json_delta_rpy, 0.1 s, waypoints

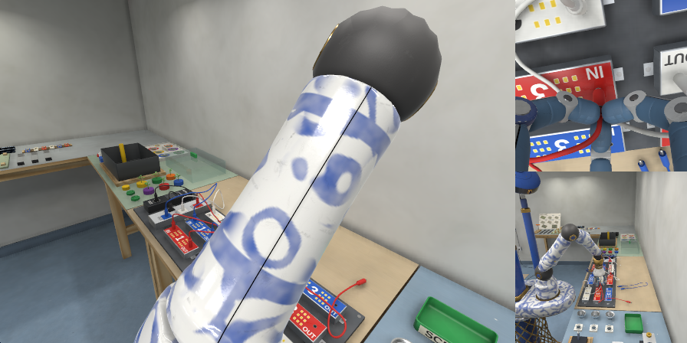R 389 181 67, -1 1 -100, 65 76 0, 5, tips 0 -10 133, 9 5 133, -10 5 133. Base. Camera 46 -135 538, 62 69 -37, 75 -66 1

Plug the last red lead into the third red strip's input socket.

{"arm": {"position": {"x": 0.1, "y": 0.0, "z": -0.2}, "grip": 0.00, "thumb": {"thumb_x": 0.0, "thumb_y": 3.9, "thumb_z": 0.0}, "index": {"index_x": -3.9, "index_y": -1.2, "index_z": 0.0}, "middle": {"middle_x": 2.8, "middle_y": -2.0, "middle_z": -0.1}}, "base": {"forward": 0.4, "left": 0.6, "turn_left": 0.0}}
